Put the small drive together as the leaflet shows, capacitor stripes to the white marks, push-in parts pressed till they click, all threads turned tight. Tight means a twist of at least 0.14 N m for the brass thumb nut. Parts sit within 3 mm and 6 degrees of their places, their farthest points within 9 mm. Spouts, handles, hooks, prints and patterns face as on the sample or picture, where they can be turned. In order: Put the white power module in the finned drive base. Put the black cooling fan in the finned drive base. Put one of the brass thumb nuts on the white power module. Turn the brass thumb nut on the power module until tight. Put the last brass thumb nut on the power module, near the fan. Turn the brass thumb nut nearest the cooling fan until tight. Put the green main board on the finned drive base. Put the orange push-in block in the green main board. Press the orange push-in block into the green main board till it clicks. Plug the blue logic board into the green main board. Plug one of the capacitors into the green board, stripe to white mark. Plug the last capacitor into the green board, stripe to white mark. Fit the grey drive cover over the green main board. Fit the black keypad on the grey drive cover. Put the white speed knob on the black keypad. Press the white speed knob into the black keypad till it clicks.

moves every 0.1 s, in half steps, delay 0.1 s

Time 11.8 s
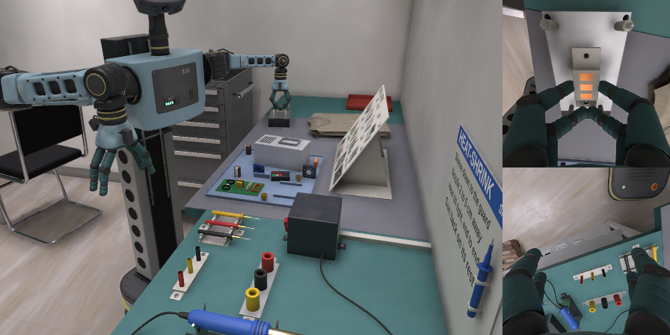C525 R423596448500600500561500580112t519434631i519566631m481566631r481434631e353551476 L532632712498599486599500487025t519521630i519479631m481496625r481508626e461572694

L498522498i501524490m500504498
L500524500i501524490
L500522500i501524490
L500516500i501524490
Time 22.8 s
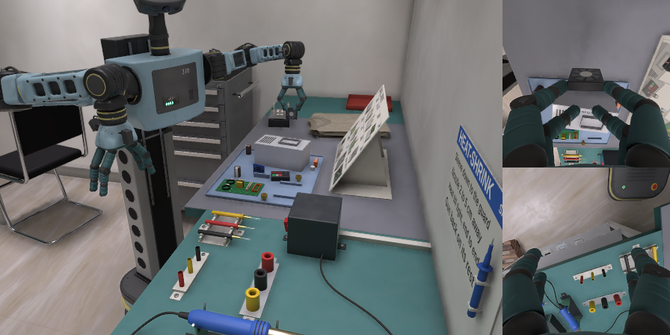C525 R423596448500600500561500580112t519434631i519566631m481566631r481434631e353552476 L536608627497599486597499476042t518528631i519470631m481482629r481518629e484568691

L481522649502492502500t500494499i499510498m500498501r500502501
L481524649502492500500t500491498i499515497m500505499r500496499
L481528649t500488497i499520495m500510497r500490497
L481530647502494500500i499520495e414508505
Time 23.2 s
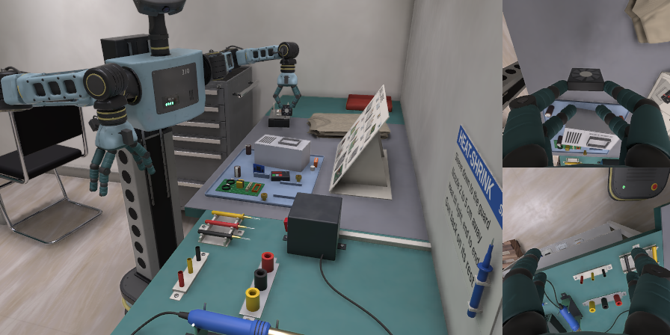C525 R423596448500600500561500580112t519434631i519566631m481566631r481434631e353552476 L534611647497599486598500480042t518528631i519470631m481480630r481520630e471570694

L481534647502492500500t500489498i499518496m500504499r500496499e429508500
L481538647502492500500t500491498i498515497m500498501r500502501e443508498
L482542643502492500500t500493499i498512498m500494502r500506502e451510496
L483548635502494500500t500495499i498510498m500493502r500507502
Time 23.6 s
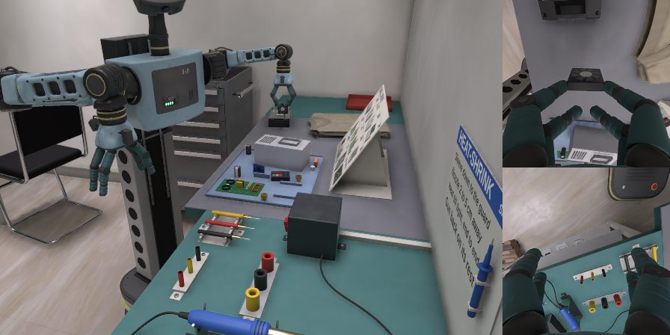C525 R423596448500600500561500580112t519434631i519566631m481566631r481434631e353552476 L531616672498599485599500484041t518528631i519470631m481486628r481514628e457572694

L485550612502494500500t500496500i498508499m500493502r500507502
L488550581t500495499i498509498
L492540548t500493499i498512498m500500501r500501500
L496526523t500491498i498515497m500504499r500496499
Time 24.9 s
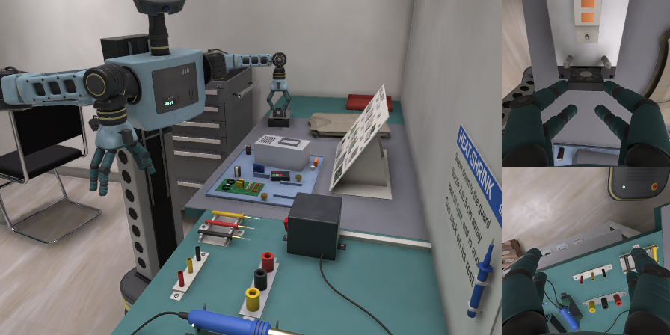C525 R423596448500600500561500580112t519434631i519566631m481566631r481434631e353552476 L529626691499599486599500487042t518528631i519470632m481479630r481521630e454573694

Lt500492498i498514497m500504499r500496499
Lt500491498i498515497
Lt500492498i498514497
Lt500493499i498512498m500500499r500500499
Lt500494499i497510498m500497501r500503501
L500504498502498502500t500495499i497510498
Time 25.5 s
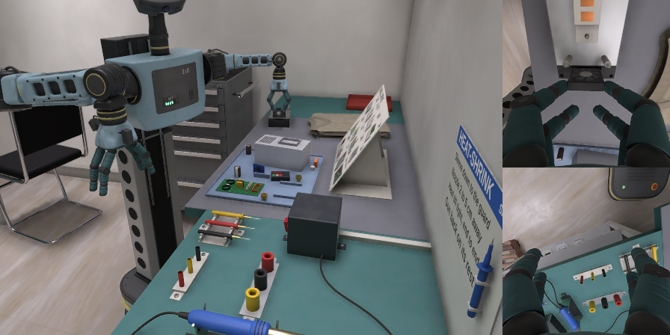C525 R423596448500600500561500580112t519434631i519566631m481566631r481434631e353552476 L529627690499599486599500487042t518528631i519470632m481482629r481518629e454573694

L501508494503496504500i497510498m500497501
L501512494t500494499i497511498m500499500r500501500
L501516496502498502500t500493499i497512498m500501500r500499500
L500526498t500492498i497513497m500502499r500498499e504508499
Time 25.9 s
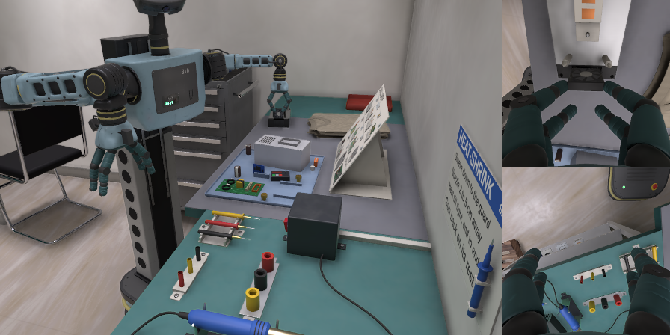C525 R423596448500600500561500580112t519434631i519566631m481566631r481434631e353552476 L529628690497599487599501489042t518528631i519470632m481480630r481520630e454572694

L500534500i497513497m500503499r500497499e500514498
L498536500i497513497m500502499r500498499
L498534500i497512497r500499500
L498530500i497512497
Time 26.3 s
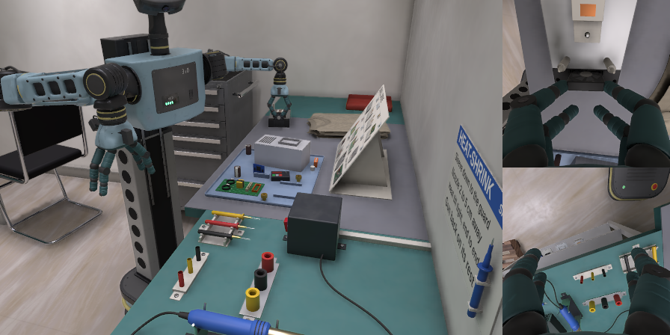C525 R423596448500600500561500580112t519434631i519566631m481566631r481434631e353551476 L529633690497599488599501488041t518528631i519470632m481482629r481518629e455574694

L498526500i497512497r500501500
L500518500i497512497
Li497513497
Li497513497r500499500
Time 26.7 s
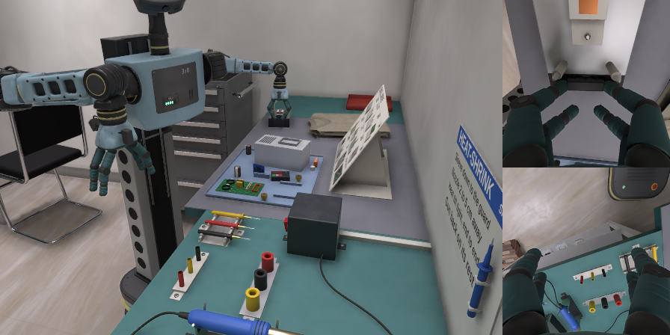C525 R423596448500600500561500580112t519434631i519566631m481566631r481434631e353551476 L529637690497599488599501488041t518528631i519470631m481482629r481519629e455575694

Lt500491499i497515497m500502500r500498500
Li497515497r500497500
Li497515497
Lt500496499i498508499m500500499r500500499
Lt500500499i500501500m500499500r500502500
Lt500502500i500498500m500496500r500504500
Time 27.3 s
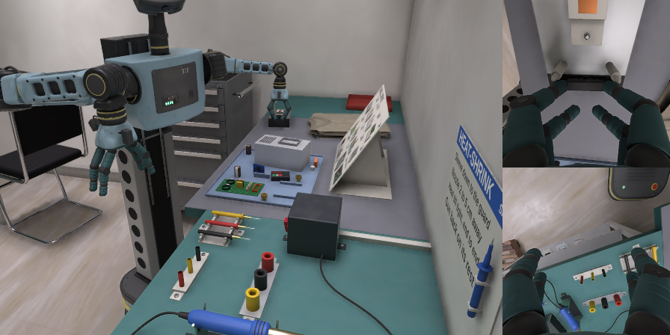C525 R423596448500600500561500580112t519434631i519566631m481566631r481434631e353551476 L529637690498599488599501488042t518528631i519470631m481484629r481516629e455575694

Lt500504500i500496500m500494501r500506501
Lt500509500i500491499m500485501r500515501
Lt500510500m500485502r500515502
Lt500509500i500498500
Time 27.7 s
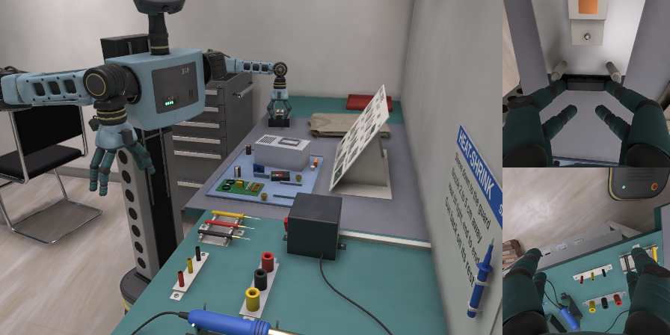C525 R423596448500600500561500580112t519434631i519566631m481566631r481434631e353551476 L529637690497599488599501488054t518535631i519464631m481475630r481526630e455575694

Lt500502500m500493501r500507501
L500490498
L499474496t500499500
L500458478500496500500t500497500i500501500
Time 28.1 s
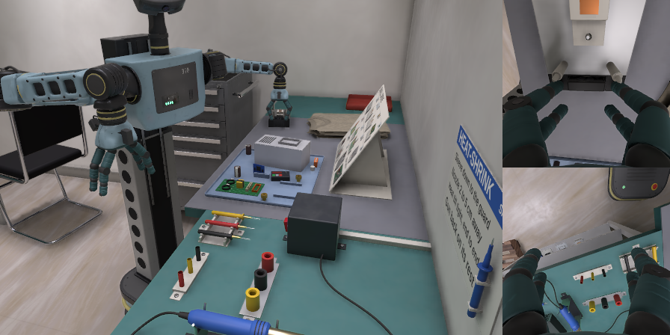C525 R423596448500600500561500580112t519434631i519566631m481566631r481434631e353551476 L529637690497599488599501489059t518539631i519463631m481466631r481534631e455575694

L501450449500490500500m500499500e498496500
L505450412500484500500e506498501
L508454383500478500500e514500502
L509458364498474500500t500489500i500511500m500505500r500495500e527502502
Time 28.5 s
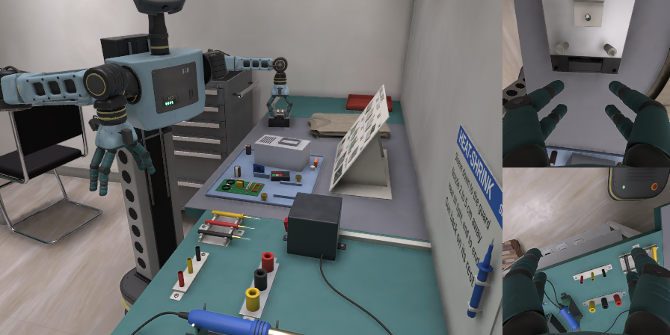C525 R423596448500600500561500580112t519434631i519566631m481566631r481434631e353551476 L530630683498599488600501493056t518536631i519464631m481465631r481535631e455574694

L509462354498474500500
L509466350498472500500t500495500i500505500m500505500r500495500
L510472346498472500500t500497500i500504500m500505500r500495500e571498500
L510474346496472501500m500505500r500495500
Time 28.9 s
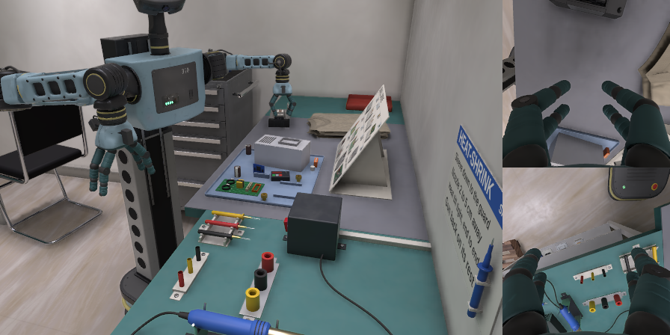C525 R423596448500600500561500580112t519434631i519566631m481566631r481434631e352551476 L532623659500599489600501509039t518527631i519472631m481469631r481531631e462573694

L510478346496472501500t500499500i500501500m500502500r500498500
L510478346496472501500t500495499i500509498m500508499r500492499
L510482346498472500500t500499500i500501500m500502500r500498500
L510482344498472498500t500496499i500507498m500506499r500493499
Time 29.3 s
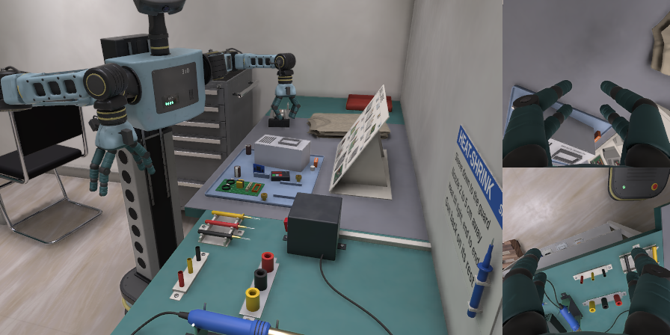C525 R423596448500600500561500580112t519434631i519566631m481566631r481434631e353552476 L533620637502599488598501522034t518525631i519475631m481473631r481527631e474572693

L510484344498472498500t500502500i500497500m500499500r500501500
L508486344498472498500
L508488344496472499500t500502501i500496501m500498501
L508492344498472498500
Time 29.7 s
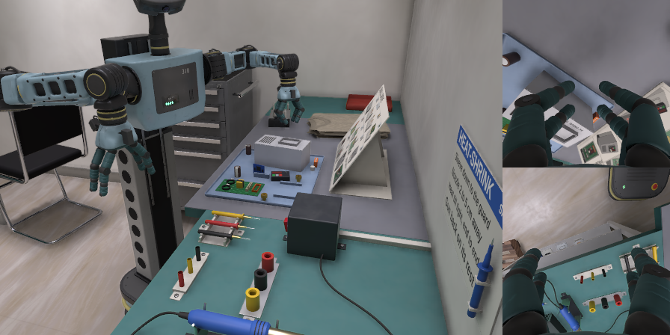C525 R423596448500600500561500580112t519434631i519566631m481566631r481434631e353552476 L535617610505599489592500538032t518525631i519476631m481476630r481524631e500566682

L510494344496472501500
L510496344498472500500e610470375
L510500344498472498500e598468363
L510504344498472498500
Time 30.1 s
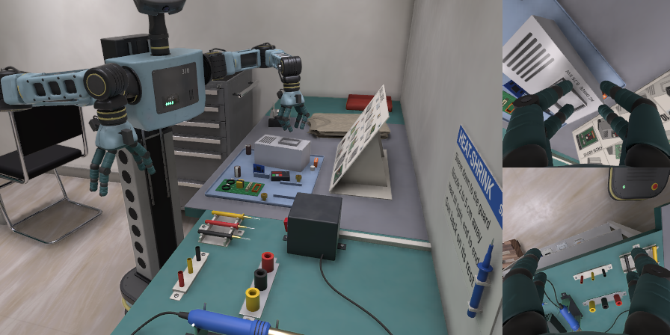C525 R423596448500600500561500580112t519434631i519566631m481566631r481434631e352552476 L537617586506599489586501552034t518525631i519475631m481475631r481525631e519562664

L510508346498472498500
L510516346498472498500
L510524348498472498500
L508540359498474498500
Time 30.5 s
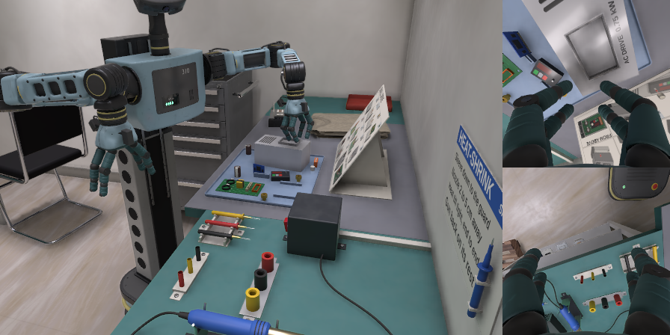C525 R423596448500600500561500580112t519434631i519566631m481566631r481434631e352552476 L538618565508599491578500563034t518525631i519475631m481475631r481525631e527559646

L508558379498478498500
L505568412497484496500
L503570449
L502558477
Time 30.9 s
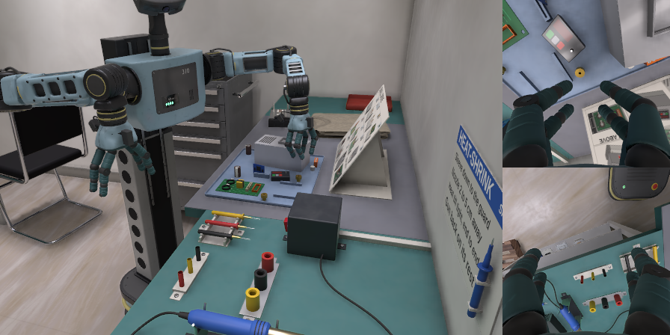C525 R423596447500600500561500580112t519434631i519566631m481566631r481434631e352552476 L539625544509599492569500572034t518525631i519475631m481475631r481525631e530561625

L501538496498498498500
hold
hold
hold
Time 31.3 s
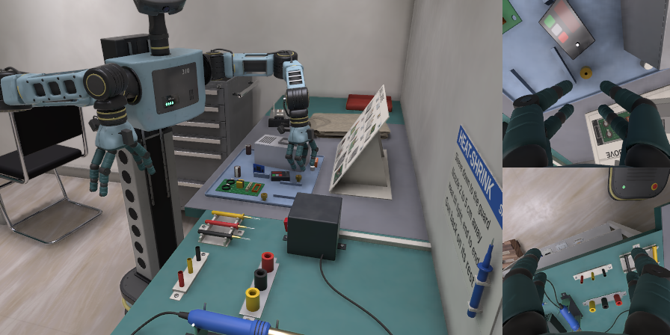C525 R423596448500600500561500580112t519434631i519566631m481566631r481434631e352552476 L539633541510599491568499574034t518525631i519475631m481475631r481525631e530565622

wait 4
L501498504
hold
hold
hold
L498498500500516500500t500499500i500501500m500501500
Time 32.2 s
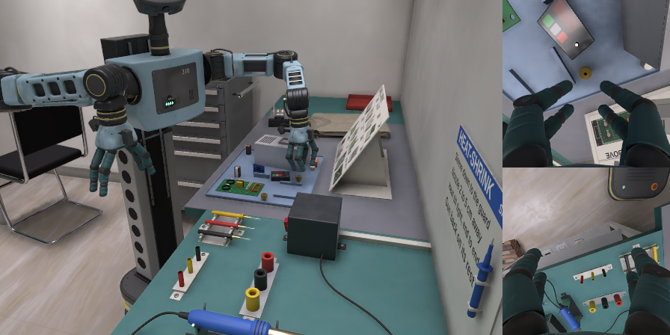C525 R423596448500600500561500580112t519434631i519566631m481566631r481434631e352552476 L540633541510599491568500574034t518525631i519475631m481475631r481525631e530565622

L496496501500532500500t500495499i500507498m500508498r500494499
L494498499500544500500t500498500i500502500m500502500r500498501
L494500499500542500500t500494498i500509498m500509498r500492498
L496502501498530500500t500501501i500499501m500498501r500501501e498496502
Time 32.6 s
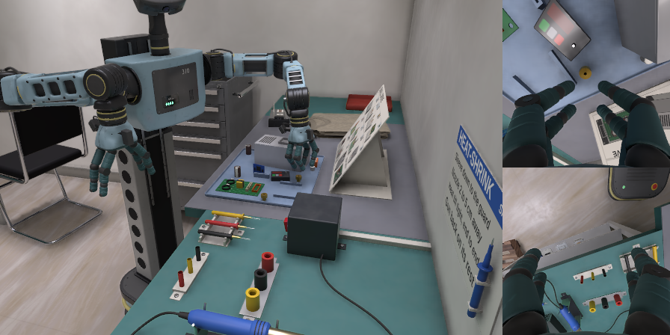C525 R423596448500600500561500580112t519434631i519566631m481566631r481434631e352552476 L539632541509599490576499564027t518522631i519478630m481479630r481522630e530565622

L498500500t500501501
Lm500496501r500503501
L498498502500502500500t500501500
hold
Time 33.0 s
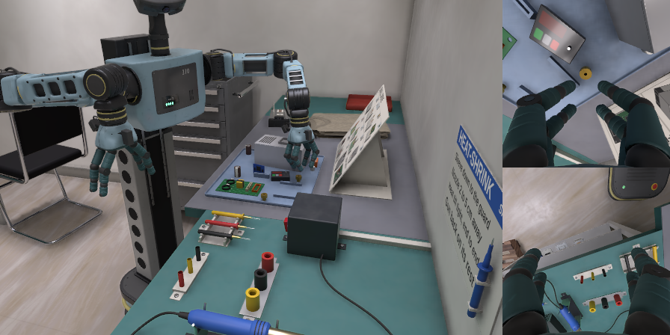C525 R423596448500600500561500580112t519434631i519566631m481566631r481434631e352552476 L539633541508599488584500554028t518522632i519478631m481478631r481522631e530564623

hold
L500520500
L499540496
L499554496
L500554500
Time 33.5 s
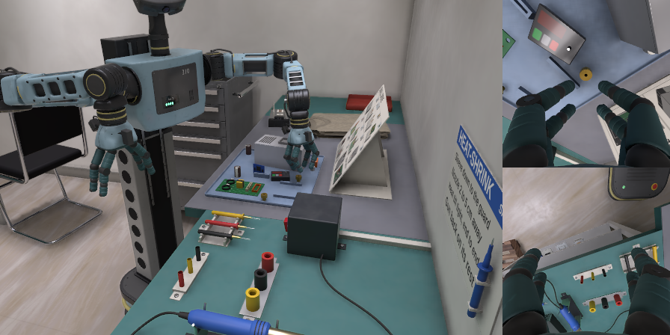C525 R423596448500600500561500580112t519434631i519566631m481566631r481434631e352552476 L539635540508599488584500554029t518523631i519478631m481477631r481523631e530565622

L500540502
L501528504
L500514502
hold
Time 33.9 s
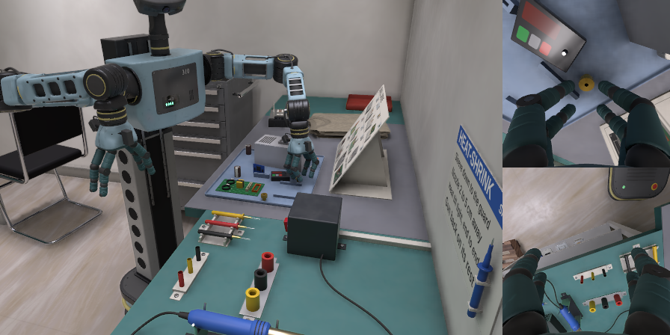C525 R423596448500600500561500580112t519434631i519566631m481566631r481434631e352552476 L539642540508599489584500554029t518523631i519478631m481477631r481523631e530568620

hold
hold
Lt500494500i500505500m500505500r500495500
hold
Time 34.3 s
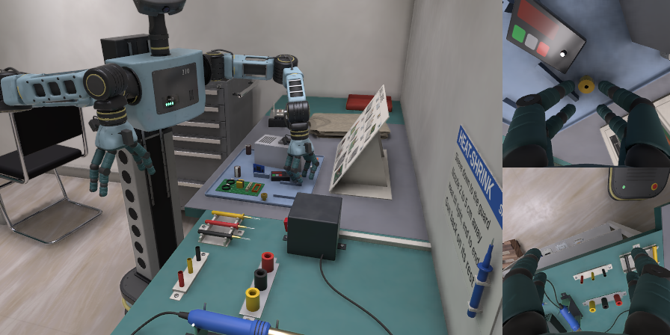C525 R423596448500600500561500580112t519434631i519566631m481566631r481434631e352552476 L539643540508599489584500554027t518522631i519478631m481478631r481522631e530569620

Lt500494500i500506500m500505500r500495500
Lt500494500i500506500m500505500r500495500
Lt500497500i500506500m500505500r500495500
Lt500500499i500500499m500505500r500495500
